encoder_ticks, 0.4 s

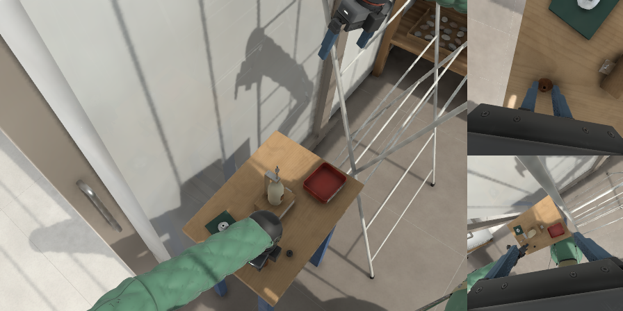R joints 62 46 -45 124 -97 105 -104, 663 -179 457, 14 22 -97, -14 -96 -24, 110. L joints 82 46 -126 123 60 -60 105, 525 189 24, 0 1 -100, 30 -95 -1, 27. Torso joints 778. Camera 266 428 1100, 45 -31 -84, -64 -77 -6
2758,2575,1531,3454,944,3241,870,110,2985,2568,618,3445,2726,1363,3239,27,778

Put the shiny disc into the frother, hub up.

2757,2575,1531,3454,943,3241,870,110,3025,2569,627,3417,2794,1365,3181,27,778
